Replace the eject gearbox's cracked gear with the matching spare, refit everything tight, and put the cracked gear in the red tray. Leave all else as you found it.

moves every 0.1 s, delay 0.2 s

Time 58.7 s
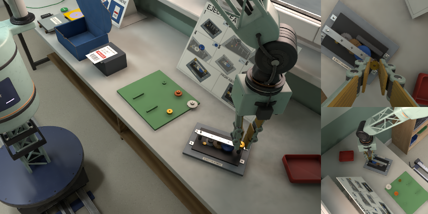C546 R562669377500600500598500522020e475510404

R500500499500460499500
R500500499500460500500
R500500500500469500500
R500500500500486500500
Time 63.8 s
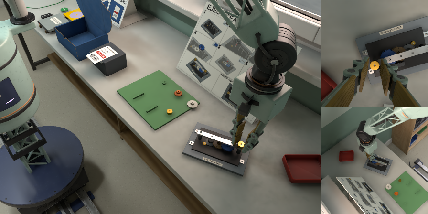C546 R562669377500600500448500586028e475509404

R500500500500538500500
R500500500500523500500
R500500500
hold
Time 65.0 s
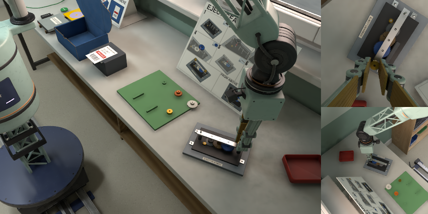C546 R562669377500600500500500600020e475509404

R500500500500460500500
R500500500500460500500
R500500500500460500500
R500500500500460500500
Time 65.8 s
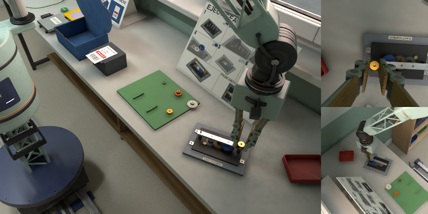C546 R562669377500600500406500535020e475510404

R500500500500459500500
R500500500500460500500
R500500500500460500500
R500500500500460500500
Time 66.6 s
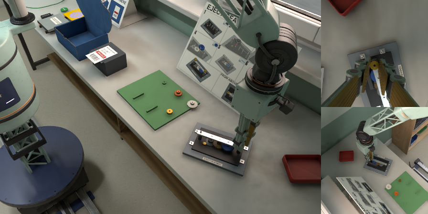C546 R562669377501600500443500418020e475509404

R500499500500459500500
R500500500500459499500
R500500500500460500500
R500500500500460501500
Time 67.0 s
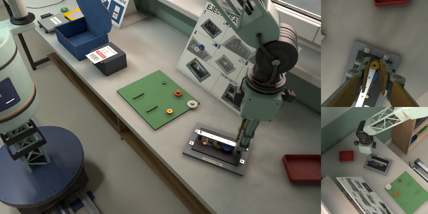C546 R562669377500600500493500400020e475509404

R500499500500460500500
R500499500500460499500
R500500500500460499500
R500500500499460500500
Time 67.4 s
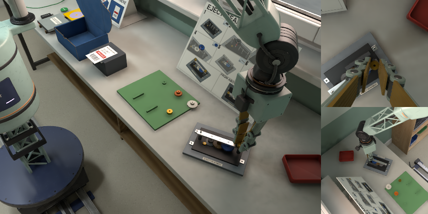C546 R562669377500600501559500419020e475509404

R500500500499459500500
R500500500500459500500
R500500500500460500500
R500500500500460500500
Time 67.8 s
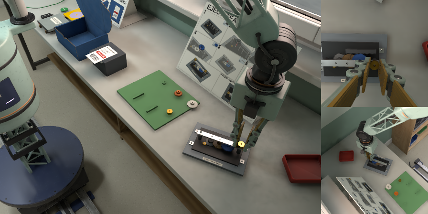C546 R562669377500600500592500461020e475509404

R500500500500460500500
R500500500500460500500
R500500500500459500500
R500499500500460500500
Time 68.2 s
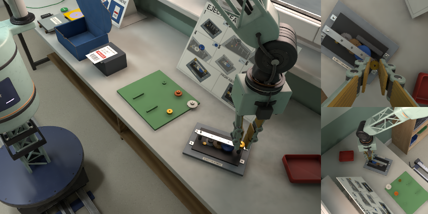C546 R562669377500600500598500522020e475510404

R500500500500460500500
R500500500500460500500
R500500500500469500500
R500500500500485500500
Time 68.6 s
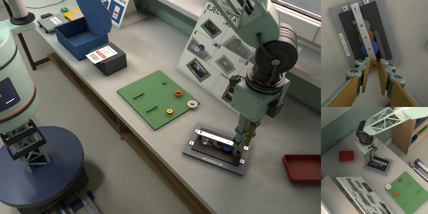C546 R562669377500600500567500574020e475510404

hold
hold
R500500500500500500510
R500500500500500500508
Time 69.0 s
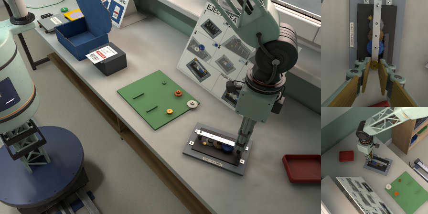C546 R562669377500600500550500587020e475510404

hold
hold
R500500500500503500500
R500500500500518500500
R500500500500533500500
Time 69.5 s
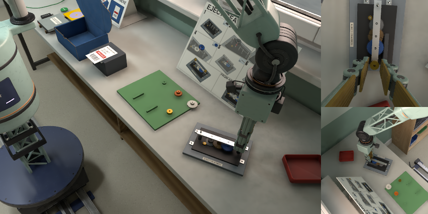C546 R562669377500600500550500586028e475510404

R500500500500539500500
R500499500500540500500
R500499500500541500500
R500500500500540500500
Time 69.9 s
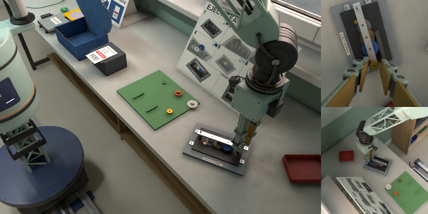C546 R562669377500600500589500546028e475509404

R500501500500540500500
R500500500500540500500
R500500500500541500500
R500500500500541500500
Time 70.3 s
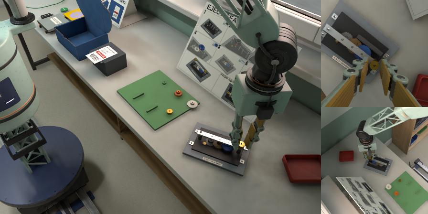C546 R562669377500600500600500494028e475509404

R499500500500540500500
R499500500500540500500
R500500500500540500500
R500500500500540501500
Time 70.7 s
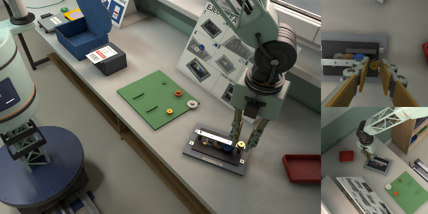C546 R562669377501600500577500437028e475509404

R500500500500540501500
R500500500500540500500
R500500501500540500500
R500500500500540500500
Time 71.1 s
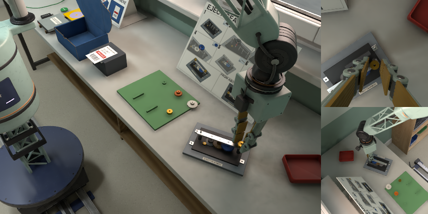C546 R562669377500600500526500404028e475509404

R501500500500540500500
R500500500500540500500
R500500500500540500500
R500500500500540500500
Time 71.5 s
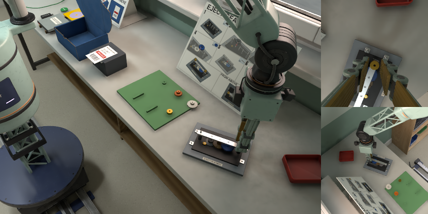C546 R562669377500600500465500406028e475509404

R500500500500540500500
R500500500500541500500
R500500500500541500500
R500500500500540500500
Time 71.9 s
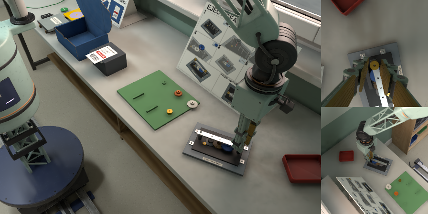C546 R562669377500600500418500443028e475509404

R500500500500540500500
R500500500500540500500
R500500500500540500500
R500500500500540500500
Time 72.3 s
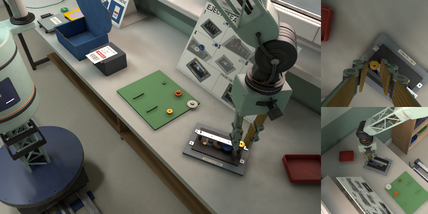C546 R562669377500600500400500502028e475509404

R500500500500540500500
R500500500500540500500
R500500500500540500500
R500500500500540500500
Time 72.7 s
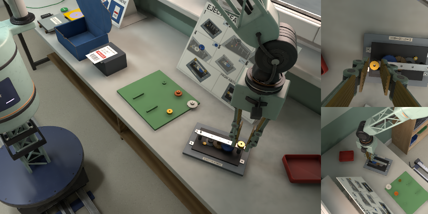C546 R562669377500600500420500560028e475509404

R500500500500541500500
R500500500500541500500
R500500500500540500500
R500500500500530500500
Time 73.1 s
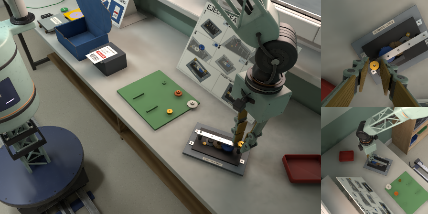C546 R562669377500600500470500595028e475509404

R500500500500514500500
hold
hold
R500500500500499500486
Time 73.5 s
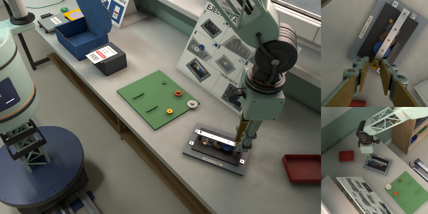C546 R562669377500600500506500600028e475509404

hold
hold
hold
hold
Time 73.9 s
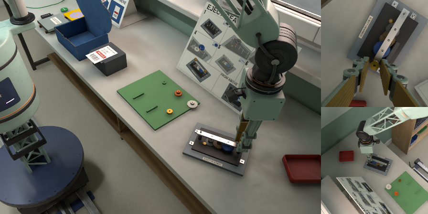C546 R562669377500600500505500600021e475509404

hold
R500500500500491500493
R500500500500475500504
R500500500500463500500
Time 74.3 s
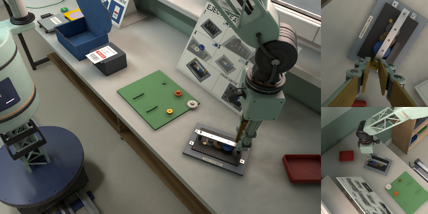C546 R562669377500600500499500600020e475509404

R500500500500459500500
R500500500500460500500
R500500500500460500500
R500500500500460500500
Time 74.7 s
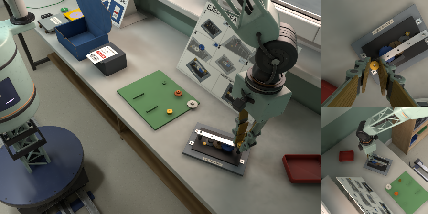C546 R562669377500600500444500583020e475509404

R500500500500460500500
R500500500500460500500
R500500500500460500500
R500500500500460500500
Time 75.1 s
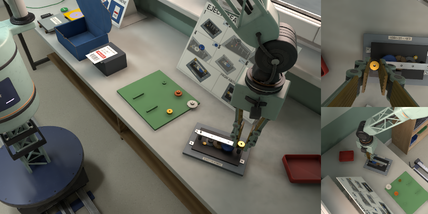C546 R562669377500600500406500535020e475509404

R500500500500460500500
R500500500500460500500
R500500500500459500500
R500500500500459500500
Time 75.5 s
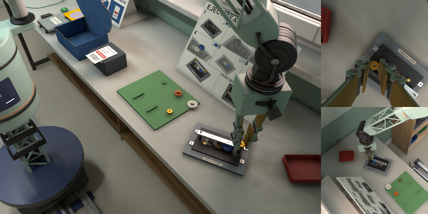C546 R562669377500600500403500474020e475509404

R500500500500460500500
R500500500500460500500
R500500500500460500500
R500500500500460500500
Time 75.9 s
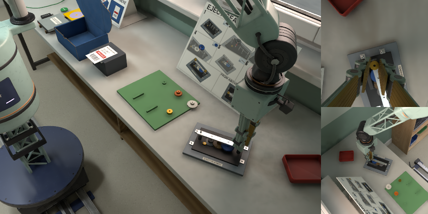C546 R562669377500600500437500423020e475509404

R500500500500460500500
R500500500500460500500
R500500500500459500500
R500500500500460500500
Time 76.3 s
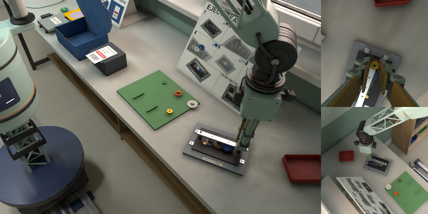C546 R562669377500600500493500400020e475509404

R500500500500460500500
R500500500500459500500
R500500500500460500500
R500500500500460500500
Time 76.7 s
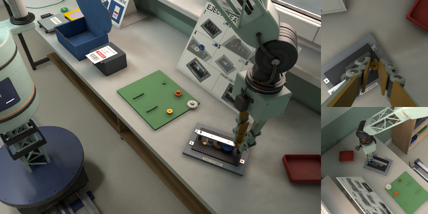C546 R562669377500600500553500415020e475509404

R500500500500460500500
R500500500500460500500
R500500500500460500500
R500500500500460500500
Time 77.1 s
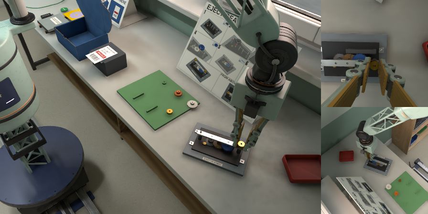C546 R562669377500600500592500461020e475509404

R500500500500460500500
R500500500500459500500
R500500500500460500500
R500500500500460500500
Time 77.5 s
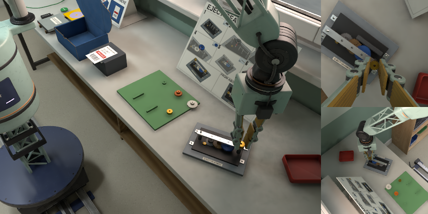C546 R562669377500600500598500522020e475509404

R500500500500460500500
R500500500500460500500
R500500500500463500500
R500500500500476500500
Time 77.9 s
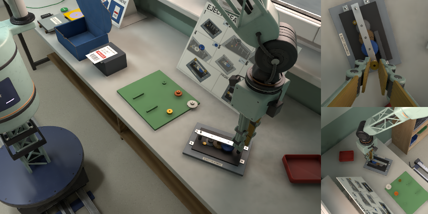C546 R562669377500600500567500574020e475509404

hold
hold
hold
R500500500500500500510
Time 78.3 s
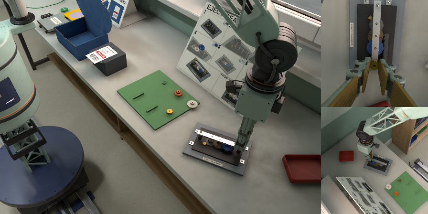C546 R562669377500600500550500587020e475509404

R500500500500500500508
hold
hold
R500500500500509500500
R500500500500526500500
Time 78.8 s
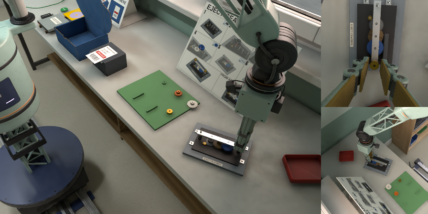C546 R562669377500600500550500587028e475509404

R500500500500537500500
R500500500500540500500
R500500500500541500500
R500500500500541500500
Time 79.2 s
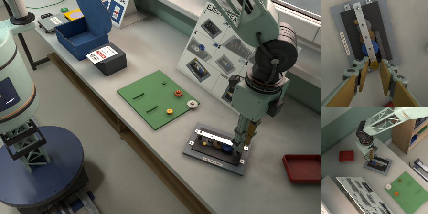C546 R562669377500600500585500553028e475509404

R500500500500540500500
R500500500500540500500
R500500500500540500500
R500500500500540500500
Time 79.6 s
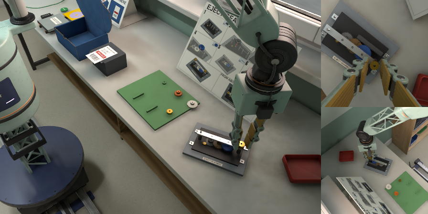C546 R562669377500600500600500494028e475509404

R500500500500540500500
R500500500500540500500
R500500500500540500500
R500500500500540500500
